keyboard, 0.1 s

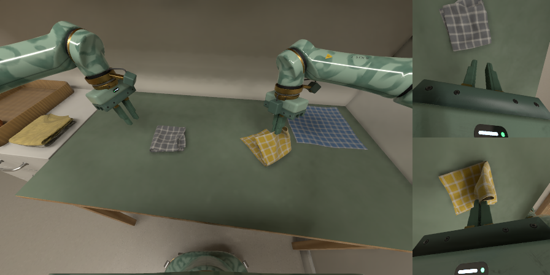R 243 346 324, 9 97 -21, 41 -23 -88, 2. L -251 313 345, 15 99 -4, -42 3 -91, 19. Base. Head 0 50. Camera 1253, 0 77 64, 100 0 0

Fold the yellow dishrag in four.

R> a2 f4 w5 k2 l1 x2
